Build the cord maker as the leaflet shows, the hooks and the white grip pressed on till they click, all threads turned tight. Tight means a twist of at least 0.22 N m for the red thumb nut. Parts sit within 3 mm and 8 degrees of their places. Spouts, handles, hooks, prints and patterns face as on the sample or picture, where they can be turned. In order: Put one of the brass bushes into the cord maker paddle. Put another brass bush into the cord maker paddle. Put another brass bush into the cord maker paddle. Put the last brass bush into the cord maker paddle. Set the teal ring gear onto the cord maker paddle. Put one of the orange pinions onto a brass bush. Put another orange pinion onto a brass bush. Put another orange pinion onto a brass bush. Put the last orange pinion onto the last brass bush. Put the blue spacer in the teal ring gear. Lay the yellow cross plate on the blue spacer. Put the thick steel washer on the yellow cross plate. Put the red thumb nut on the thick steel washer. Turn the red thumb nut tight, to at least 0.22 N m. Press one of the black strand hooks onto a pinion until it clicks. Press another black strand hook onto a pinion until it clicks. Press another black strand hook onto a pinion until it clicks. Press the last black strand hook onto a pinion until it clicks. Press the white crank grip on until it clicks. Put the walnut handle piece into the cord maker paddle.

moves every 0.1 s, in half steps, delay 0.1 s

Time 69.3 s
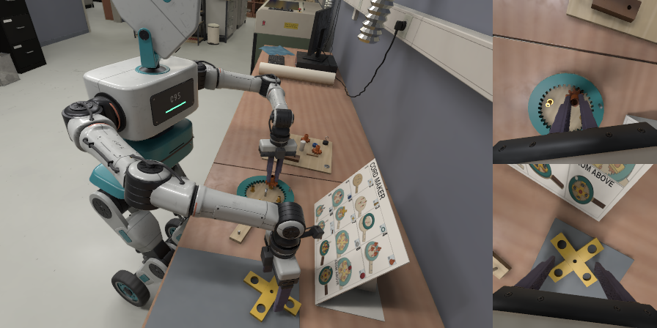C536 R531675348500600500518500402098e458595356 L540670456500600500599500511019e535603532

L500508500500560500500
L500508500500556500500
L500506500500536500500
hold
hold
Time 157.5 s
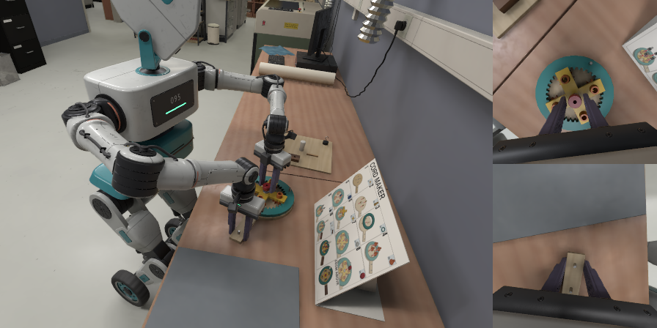C536 R509682398500600500412500547042e455585354 L534670445500600500577500436042e536599519

L500502500498390499500
L500500500500390500500
L500498500500390500500
L500500500500392500500e500500500
L499500502500392500500
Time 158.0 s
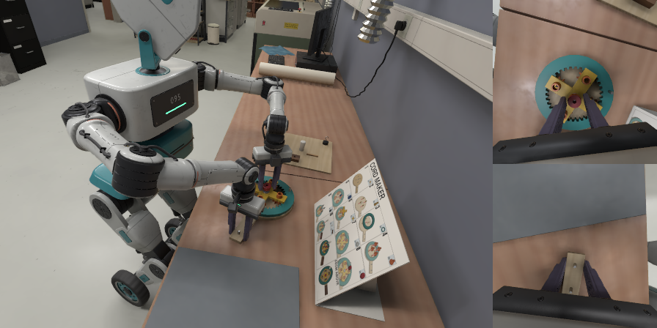C536 R509682398500600500412500547042e455585354 L534670444500600500597500523042e536601520

L500500500500390500500
L500502500500390500500
L500500500500390500500
L500500500500392500500
L500500500500392500500
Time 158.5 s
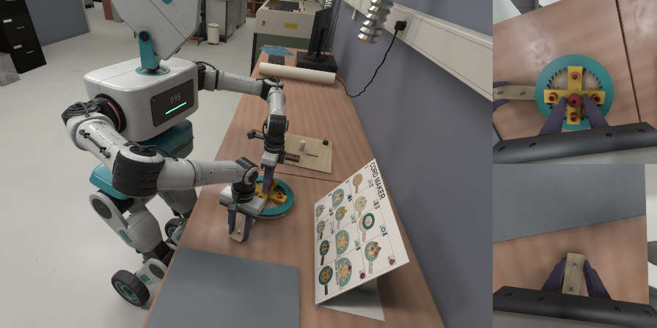C536 R509682398500600500412500547042e455585354 L534670445500600500531500595042e536602520

L500500500500390500500e500502500
L500500500500390500500
L500500500500392500486
L500500500500392500500
L500500500500398500500
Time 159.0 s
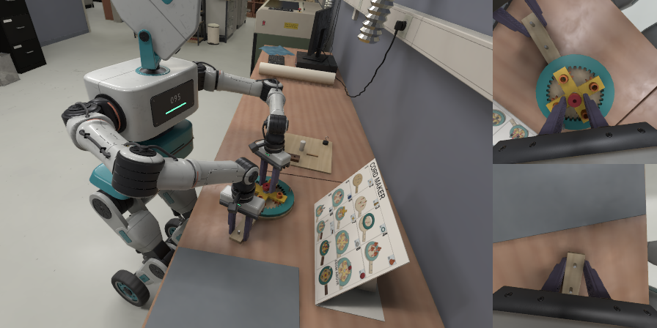C536 R509682398500600500412500547042e455585354 L534670445500600500428500569042e536604520

L500500500500436500500
L498500499500476500500
L500500500500496500496
hold
hold
hold
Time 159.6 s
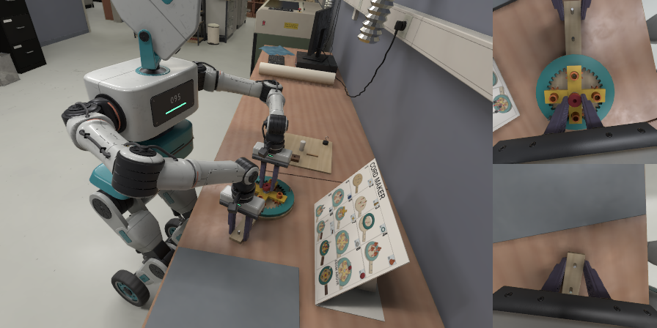C536 R509682398500600500412500547042e455585354 L534670445500600500407500536031e536605520

L500502500500546500500
L500504500500592500500
L500504500500608500500e502488501
R500500500 L498506499500608500500
L498508499500610500500
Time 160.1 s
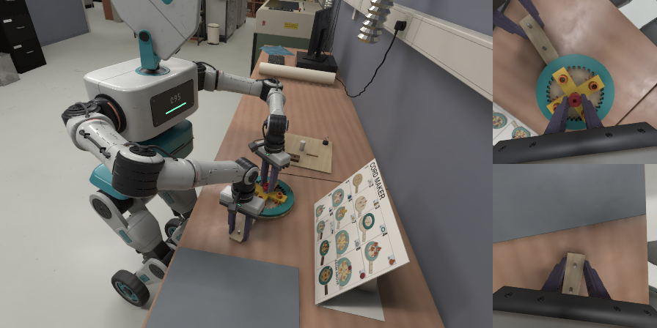C536 R509682398500600500412500547042e455585354 L534670445500600500447500585031e536604520

L498510501500610500500
L498510501500610500500
L497510503502610501500
L497510503502610501500
L497510503502610501500
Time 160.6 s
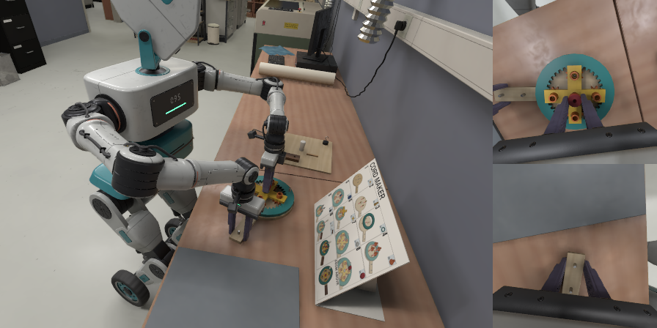C536 R509682398500600500412500547042e455585354 L534670444500600500535500594031e536602520

L499510504502610501500
L498510506502610501500
L498510506502610501500e501490504
L500510506502608501500
L500510506502608499500
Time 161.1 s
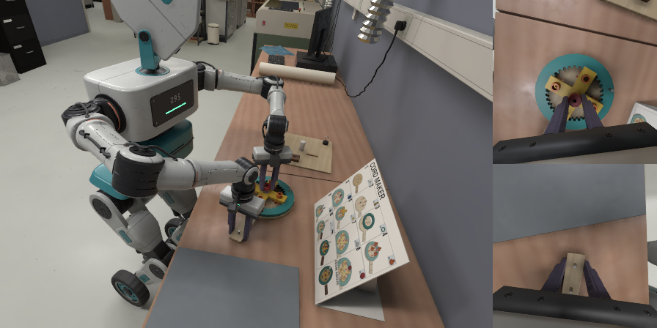C536 R509682398500600500412500547042e455585354 L534670444500600499598500518031e536600519

L500510506501610498500
L502510507502610501500
L503510505502608501500
L503510505502608499500
L503510505501610498500
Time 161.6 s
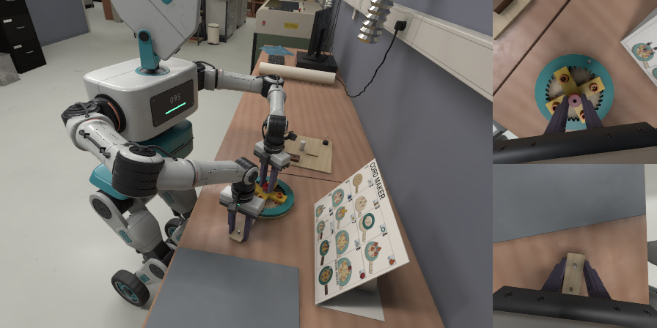C536 R509682398500600500412500547042e455585354 L533670444500600499560500420031e536599520

L505510505501610498500
L505508503502610499500
L505508503502610499500
L505508503501608498500
L504508501501608498500
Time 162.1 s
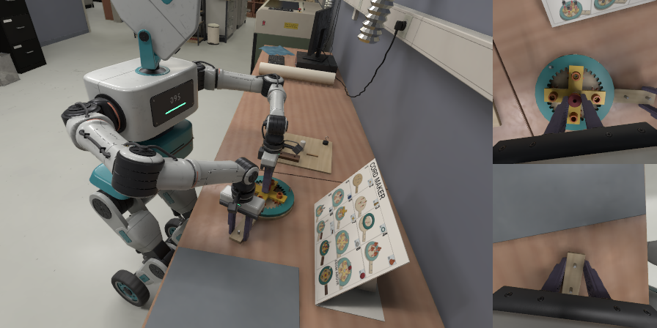C536 R509682398500600500412500547042e455585354 L533670444500600500471500404031e536599519

L504508501501610498500e501492498
L504508501500610500500
L504508501500602500500
L502508501500564500500
hold
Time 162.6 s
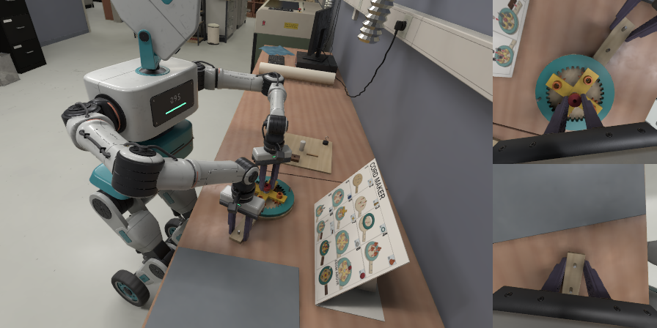C536 R509682398500600500412500547042e455585354 L534670445500600500402500478031e536597520

hold
L502508499500500500500
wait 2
L501504498500498500511
L501500498
hold
L501500498500492500500
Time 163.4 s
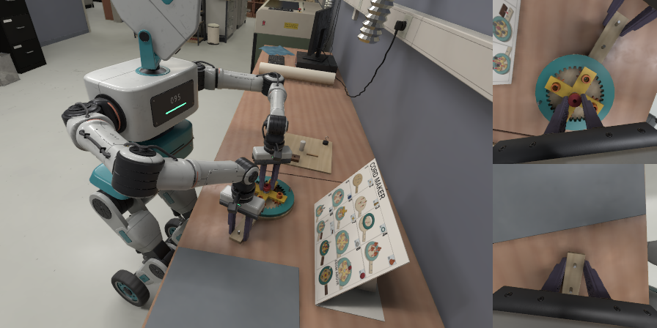C536 R509682397500600500412500547042e455585354 L534670445500600500402500482031e536597519

L501500498500454500500
L500500500500414500500
L500500500500394500500
L499500502500390500500
L499500502500390500500
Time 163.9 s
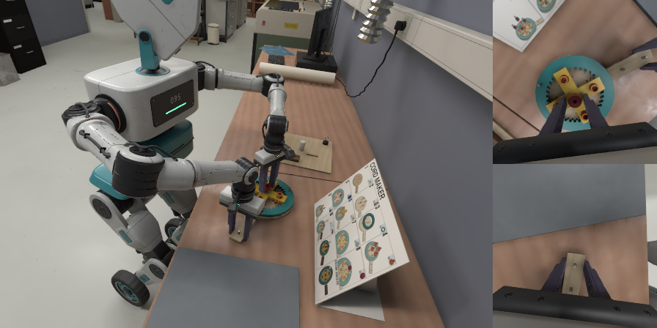C536 R509682397500600500412500547042e455585354 L534670444500600500424500435042e536598519

L500500500500392500500
L501500498500392500500e501494498
L501500498500390500500
L500500500500390500500
L498500501500390500500
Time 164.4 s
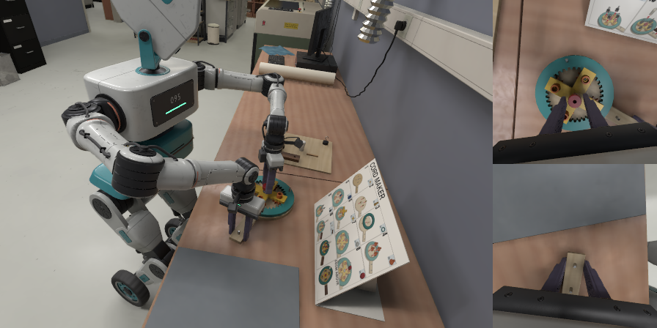C536 R509682397500600500412500547042e455585354 L534670444500600500527500404042e536598519

L500500500500392500500
L500500500500392500500
L500500500500390500500
L500500500500390500500
L500500500500390500500
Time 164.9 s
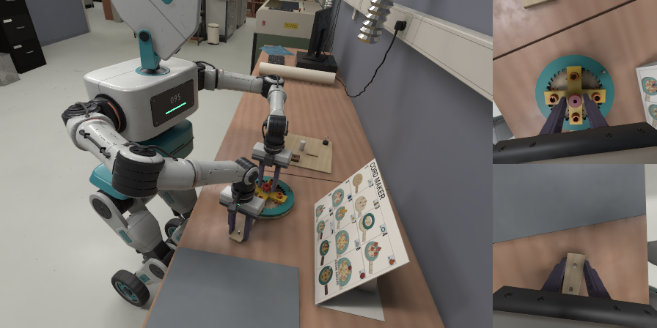C536 R509682397500600500412500547042e455585354 L534670444500600500596500473042e536599519

L500500500500390500500
L500500500501392498500
L500500500501392498500e501496498
L500500500500390500500
L500500500498390499500
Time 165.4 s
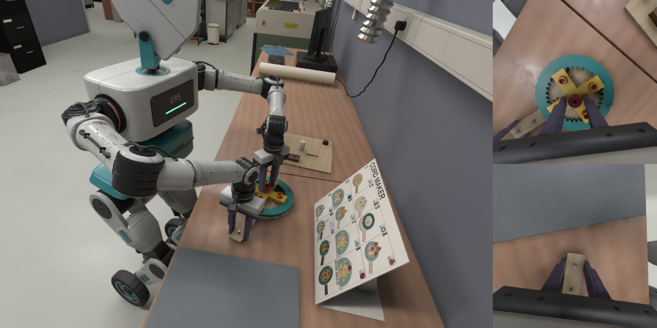C536 R509682397500600500412500547042e455585354 L534670444500600500574499568042e536600519

L500500500500392500500
L500500500500392500500
L500502500500390500500
L499502502500390500500
L500500500500390500500
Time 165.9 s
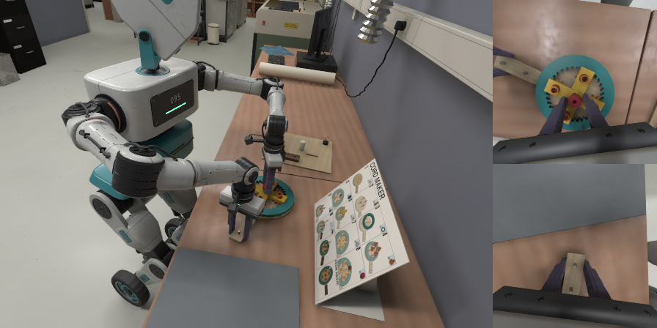C536 R509682397500600500412500547042e455585354 L534670444500600500480500598042e536602519

L500500500500392500487
L500500500500392500500
L500500500500398500500e500500500
L500500500500436500500
L500500500500476500496
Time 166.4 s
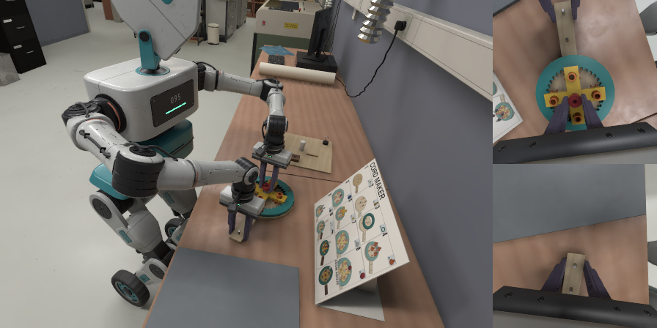C536 R509682397500600500412500547042e455585354 L534670444500600500408500540031e536604520

hold
hold
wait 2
L500502500500546500500
L500502500500592500500
L500504500500608500500
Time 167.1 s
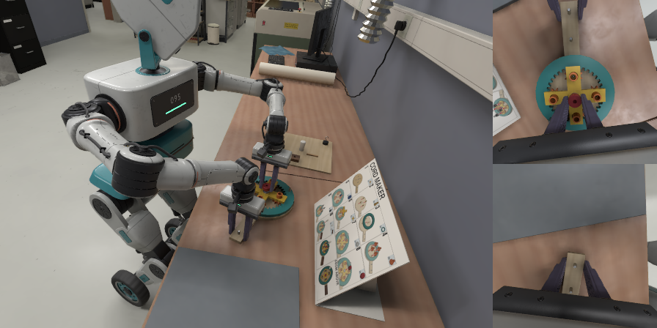C536 R509682397500600500412500547042e455585354 L534670444500600500408500540030e536603520

L500506500500608500500
L500508500500610500500
L500508500500610500500
L500508500500610500500
L500508500500610500500
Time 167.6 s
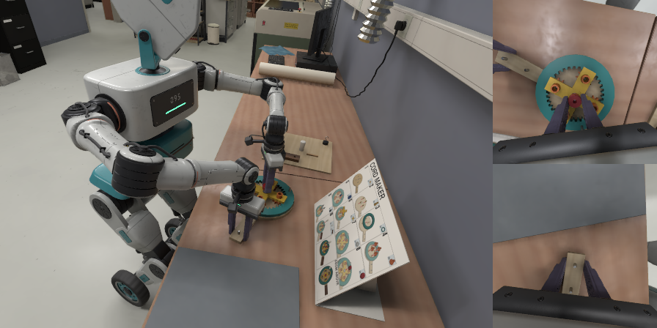C536 R509682397500600500412500547042e455585354 L534670444500600500495500600030e536602519

L500508500500610500500
L500508500500610500500e501494498
L500508500500610500500e501492498
L500508500500610500500e501496498
L500508500500608500500e501496498
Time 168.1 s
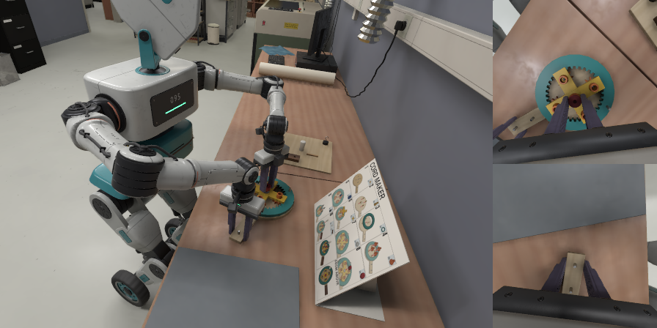C536 R509682397500600500412500547042e455585354 L534670444500600500583500556030e536600519

L500508500500608500500
L500508500500610500500
L500508500500610500500
L500508500500610500500
L500508500500610500500
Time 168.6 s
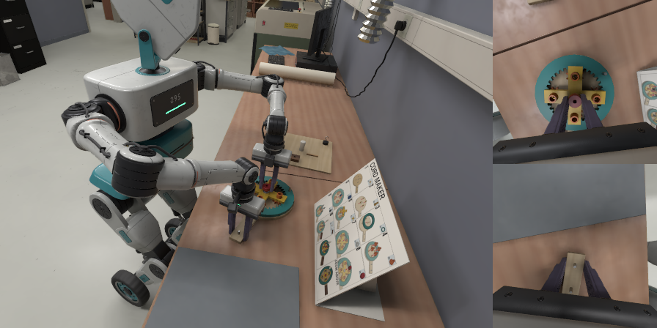C536 R509682397500600500412500547042e455585354 L534670444500600500591500459030e536599519

L500508500500610500500
L500508500500610500500
L500508500500610500500
L500508500500610500500
L500508500500610500500
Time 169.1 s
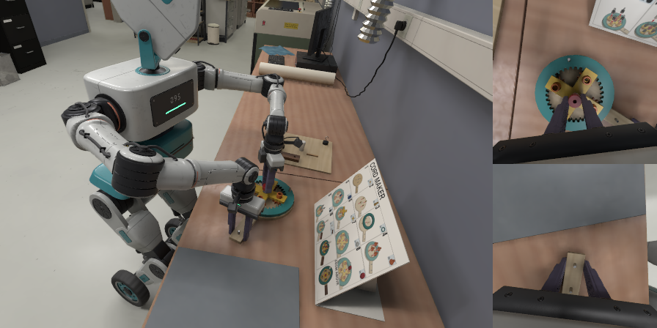C536 R509682397500600500412500547042e455585354 L534670444500600500522500402030e536599519

L500508500500608500500e501492498
L500508500500608500500
L500508500500610500500
L500508500500610500500
L500508500500602500500
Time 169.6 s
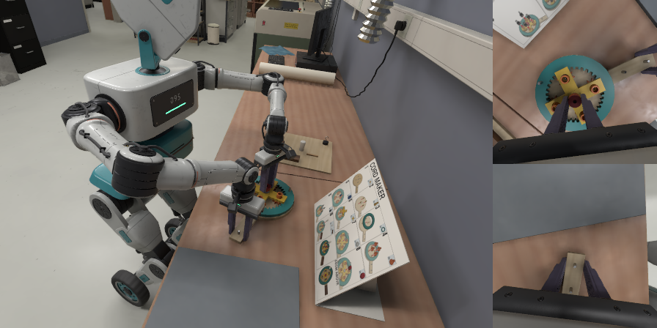C536 R509682397500600500412500547042e455585354 L534670444500600500428500430030e536597519

L500508500500564500500
L500508500500524500500
hold
hold
L500504500500498500512
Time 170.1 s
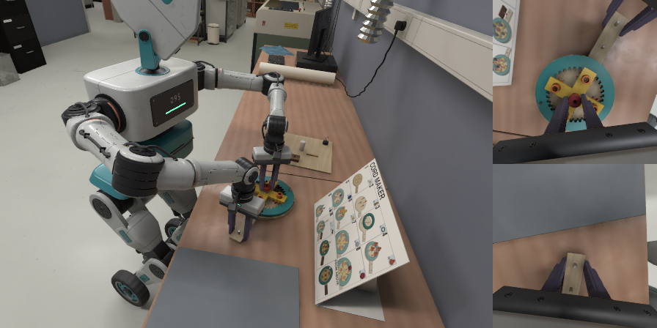C536 R509682397500600500412500547042e455585354 L534670444500600500401500483030e536597519

L499500502
hold
L500498500500492500500
L500498500500454500500
L500500500500414500500
L502500501500394500500
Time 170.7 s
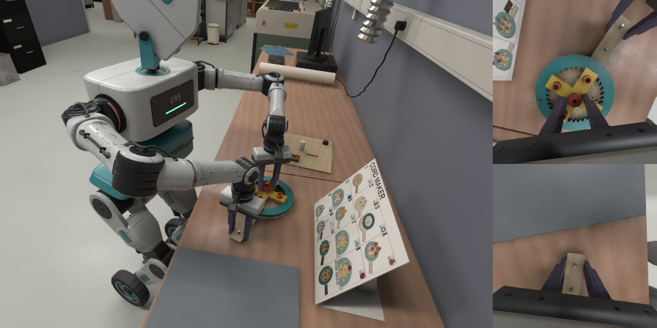C536 R509682397500600500412500547042e455585354 L534670444500600500405500469042e536597519

L500500500500392500500
L500500500500392500500e500498500
L500500500500390500500
L500500500500390500500
L500502500500390500500
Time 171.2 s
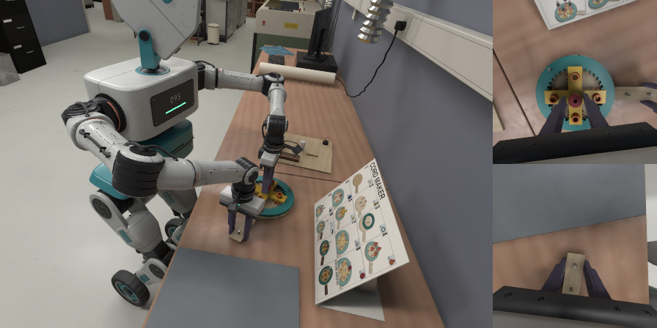C536 R509682397500600500412500547042e455585354 L534670445500600500465500406042e536597519

L500500500500390500500
L500500500500392500500
L500500500500392500500e501496498
L500500500500390500500
L500500500498390499500
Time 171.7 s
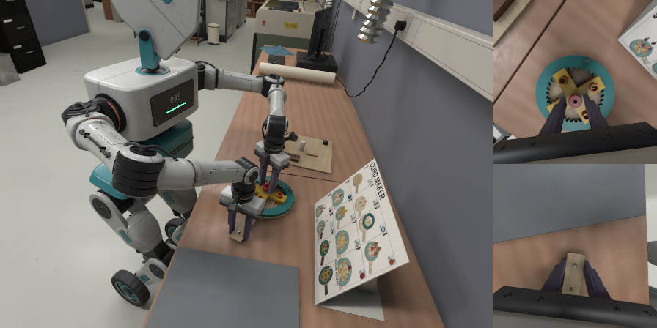C536 R509682397500600500412500547042e455585354 L534670445500600500562500422042e536598519

L500500500500390500500
L500500500500390500500
L501500498500392500500
L500500500500392500500
L500500500500390500500
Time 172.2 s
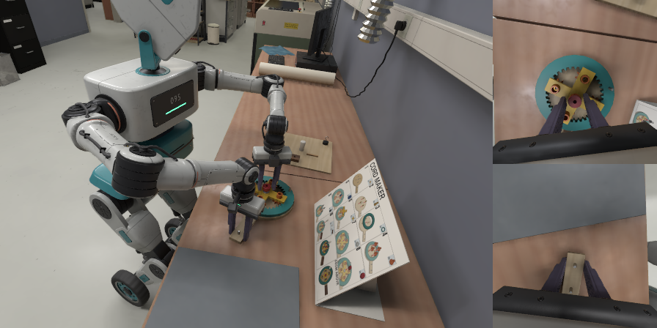C536 R509682397500600500412500547042e455585354 L534670444500600500597500523042e536599519

L499500502501390498500
L500500500501390498500
L500500500500392500500e500500500
L500500500500392500500
L500500500500390500500
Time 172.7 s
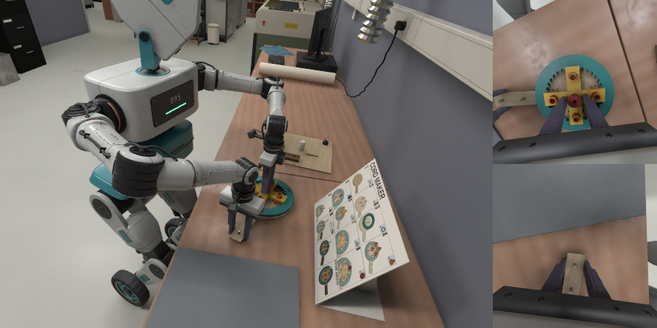C536 R509682397500600500412500547042e455585354 L534670445500600500532500595042e536601519

L500500500500390500500
L500500500500390500500
L500502500500390500486
L500502500500392500500
L500500500500400500500e500500500
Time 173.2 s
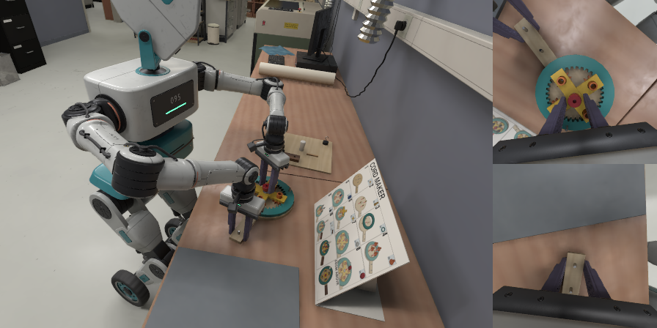C536 R509682397500600500412500547042e455585354 L534670444500600500435500576042e536602520

L500500500500436500500
L500500500500476500500
hold
L500500500500500500497
hold
hold
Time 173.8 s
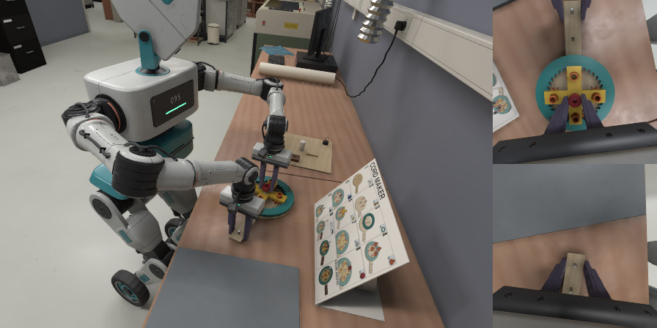C536 R509682397500600500412500547042e455585354 L534670444500600500407500536030e536603520

L500502500500544500500
L500502500500588500500
L500504500500606500500
L500506500500606500500
L500508500500606500500
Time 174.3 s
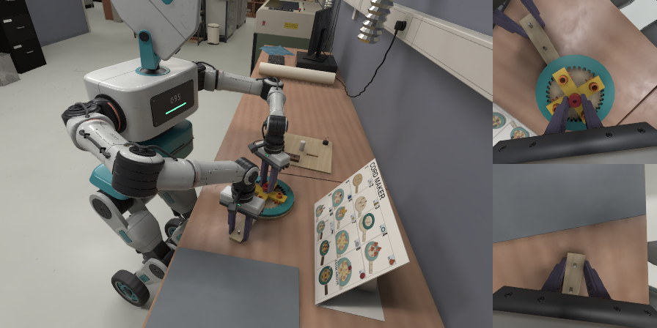C536 R509682397500600500412500547042e455585354 L534670444500600500437500578030e536602520

L499508502500606500500
L499508502500606500500
L499508502500606500500
L499508502500606500500e501494498
L499508502500606500500e501494498
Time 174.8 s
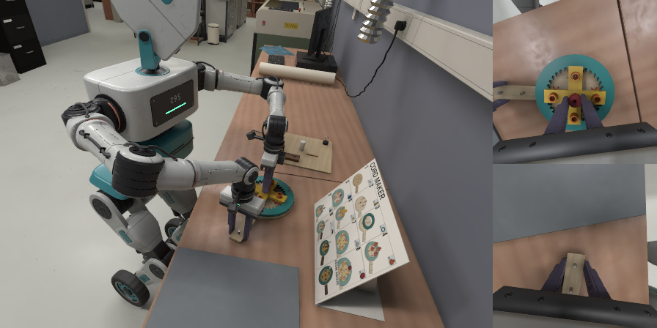C536 R509682397500600500412500547042e455585354 L534670444500600500540500592030e536601519

L499508502500606500500e501492498
L499508502500606500500
L499508502500606500500
L499508502500598500500
L499508502500562500500
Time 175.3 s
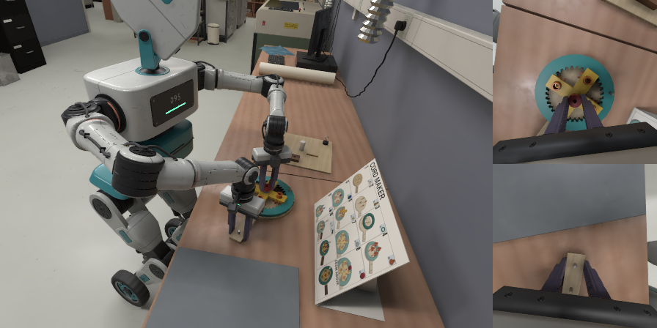C536 R509682397500600500412500547042e455585354 L534670444500600500598500518030e536599519

hold
L501508502500504500500
hold
hold
L501508502500540500500
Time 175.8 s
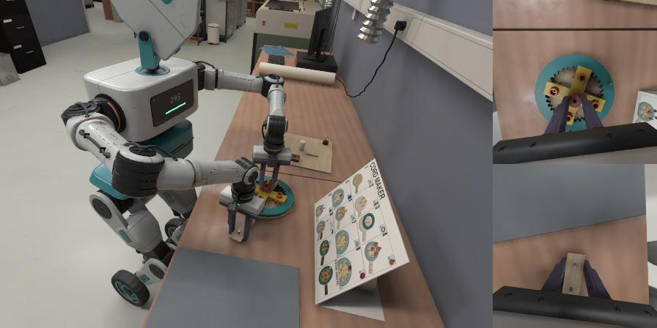C536 R509682397500600500412500547042e455585354 L534670444500600500600500498030e536599519

L501508502500580500500
L501508502500596500500
L501508502500598500500
L501508502500598500500
L501508502500598500500
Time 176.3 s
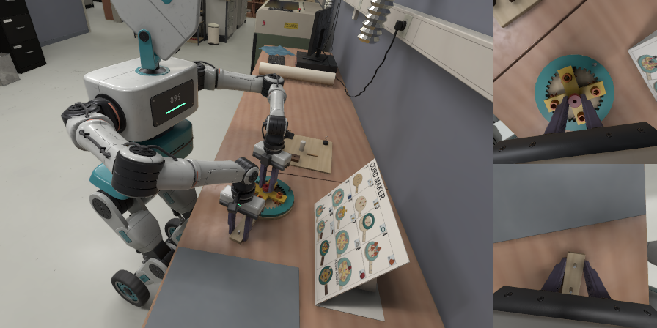C536 R509682397500600500412500547042e455585354 L534670444500600500578500437030e536599519

L501508502501600498500
L501508502501600498500
L501508502500598500500
L501508502500598500500e501492498
L502508501500600500500
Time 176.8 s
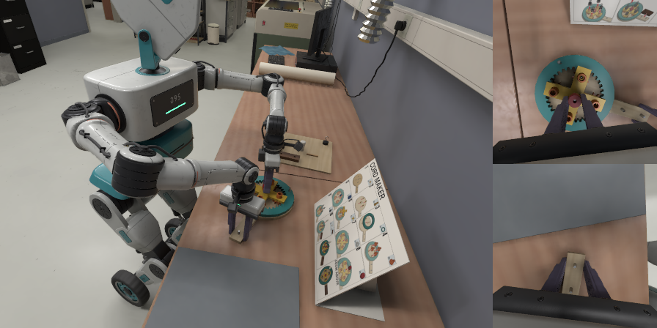C536 R509682397500600500412500547042e455585354 L534670444500600500488500401030e536598520

L502508501500600500500
L502508501500598500500
L502508501501598498500
L502508501501598498500
L502508501500592500500
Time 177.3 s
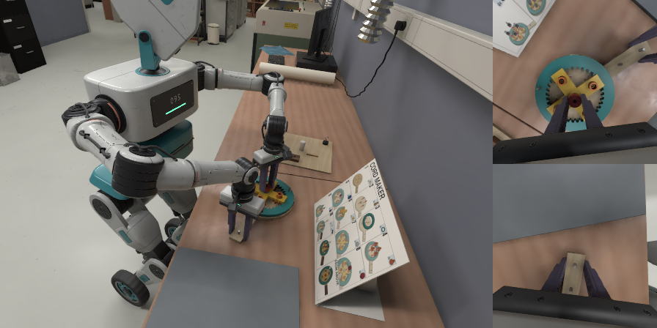C536 R509682397500600500412500547042e455585354 L534670444500600500418500442030e536597519

L502508501500558500500
hold
L500508500500504500500
hold
hold
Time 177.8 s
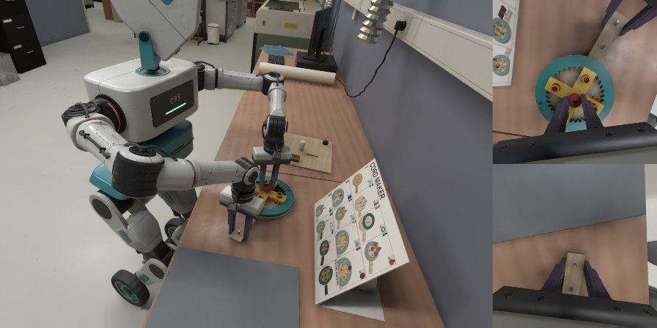C536 R509682397500600500412500547042e455585354 L534671444500600500401500484030e536597519

L500504500500498500512
L500500500
hold
L500500500500492500500
L502500501500454500500
L502500501500414500500
L500500500500396500500
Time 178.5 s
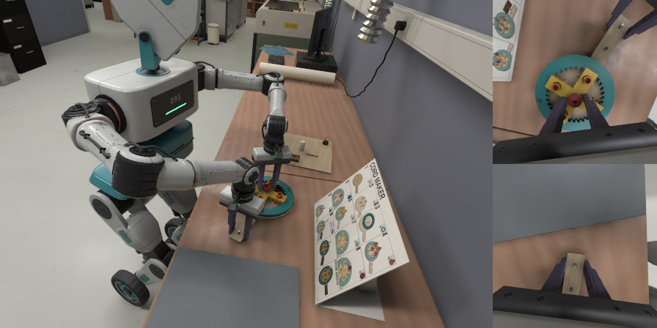C536 R509682397500600500412500547042e455585354 L534670444500600500405500470042e536597520

L498500499500394500500e500498500
L498500499500392500500
L500500500500392500500
L500500500500392500500
L500500500500392500500
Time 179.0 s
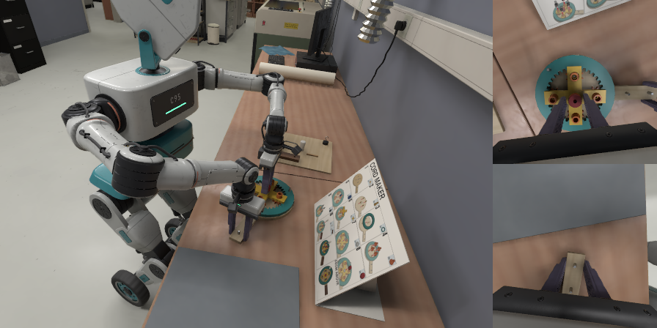C536 R509682397500600500412500547042e455585354 L534670444500600500464500407042e536597519

L500500500500392500500e500500500
L500500500500392500500
L500500500500392500500
L500502500500392500500
L500500500498392499500
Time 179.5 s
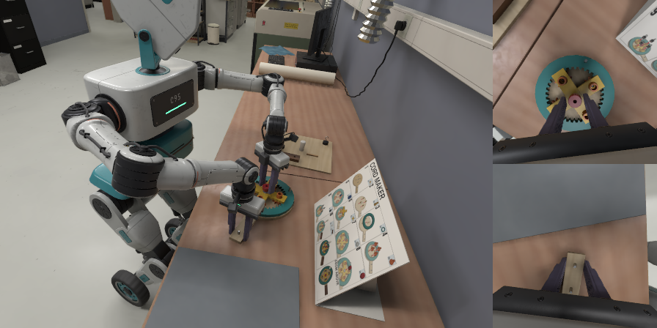C536 R509682397500600500412500547042e455585354 L534670444500600501568500426042e536598519

L500500500498392499500e500498506
L502500501500394500500
L500500500500394500500
L498500499500392500500
L499500502500392500486
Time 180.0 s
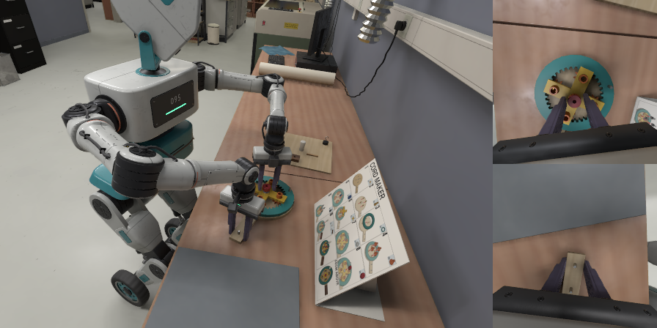C536 R509682397500600500412500547042e455585354 L534670444500600500598500517042e536599519

L502500501500392500500
L500500500500400500500
L500500500500436500500
hold
L502500501500496500495
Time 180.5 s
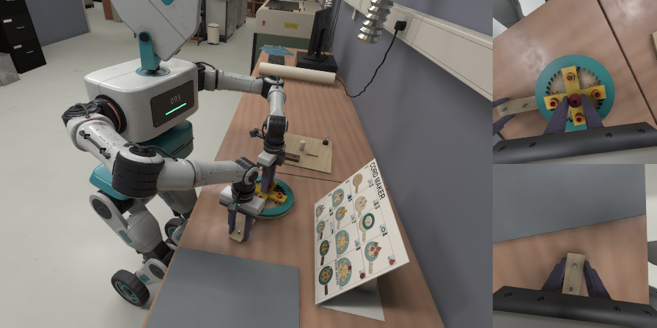C536 R509682398500600500412500547042e455585354 L534670444500600500552500585031e536600520

hold
hold
hold
L500502500501546498500
L500504500501592498500
L500506500500610500500e501490498
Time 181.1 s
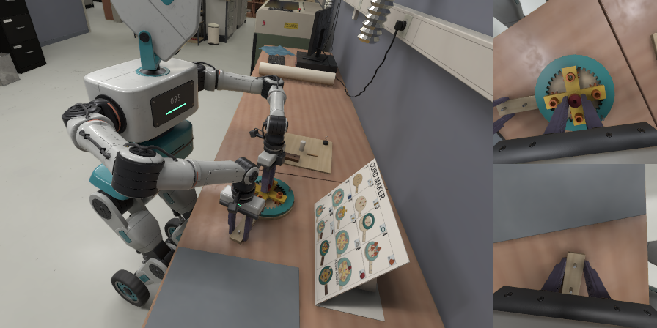C536 R509682398500600500412500547042e455585354 L534670444500600500551500586031e536600520

L500506500500610500500
L500508500500610500500
L500510500500610500500
L500510500500610500500
L500510500500610500500
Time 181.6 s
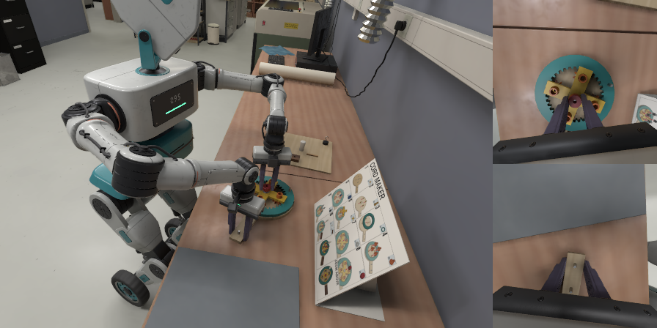C536 R509682398500600500412500547042e455585354 L534670444500600500600500502031e536598520

L500510500500612500500
L500510500500606500500
L499508502500566500500
L499506502501526498500
hold
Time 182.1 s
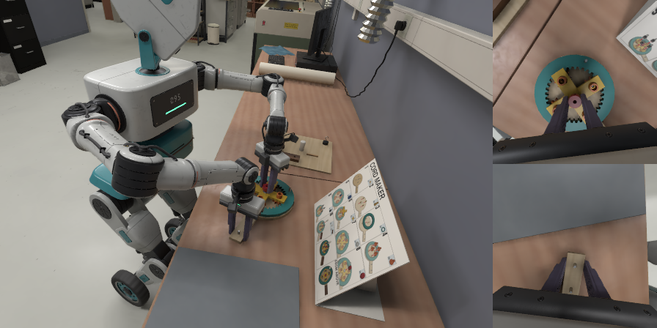C536 R509682398500600500412500547042e455585354 L534671444500600500560500420031e536598520

L500506500502504501500
hold
hold
L499506502500546500500
L499506502500590500500
